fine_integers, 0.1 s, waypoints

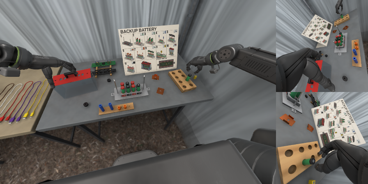R 521 -439 111, 16 -20 -97, 80 60 1, 27, tips 13 19 104, 20 59 105, 5 59 105, -8 34 55, -18 33 50. L 462 229 227, 0 0 -100, -71 70 0, 81, tips 13 10 103, 18 -89 104, 3 -90 105, -11 -90 102, -24 -88 86. Base. Camera 126 -15 507, 59 -12 -80, -19 -98 0
52147,-43863,11103,13024,25952,-1586,2737,1279,1931,10422,2045,5934,10484,534,5922,10542,-804,3353,5541,-1775,3283,5018,46160,22881,22706,-12082,28993,-36,8060,1264,1035,10330,1774,-8905,10425,335,-8955,10524,-1054,-9011,10210,-2366,-8788,8574,0,0,0

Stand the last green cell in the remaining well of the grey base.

52109,-44060,10103,12866,25957,-1649,2700,1299,2012,10423,2045,5803,10481,436,5817,10539,-809,3353,5543,-1751,3291,4867,46120,22934,22715,-12142,28945,-64,8060,1264,1035,10330,1774,-8905,10425,335,-8955,10524,-1054,-9011,10210,-2366,-8788,8574,42,8,0
